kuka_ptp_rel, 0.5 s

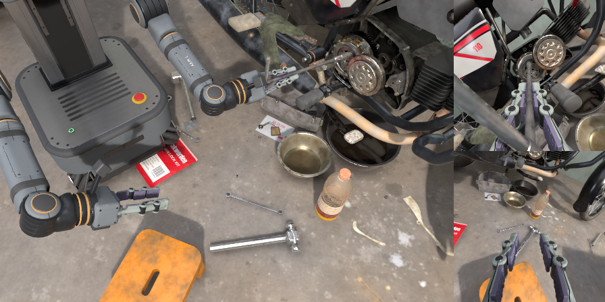R joints 28 1 57 61 -81 68, 584 -27 399, 12 86 -50, 94 6 32, 36. L joints 5 1 73 -89 -80 -113, 469 451 417, 16 99 -3, 80 -15 -59, 8. Torso joints 298. Camera 980 -93 1109, -48 31 -82, 57 82 -2

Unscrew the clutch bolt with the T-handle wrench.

R: PTP_REL {A1 0.03, A2 -0.04, A3 -0.04, A4 -0.06, A5 0.01, A6 0.00}
L: PTP_REL {A1 0.63, A2 0.19, A3 -1.58, A4 -0.34, A5 0.85, A6 1.85}
L: GRIP(0.0)
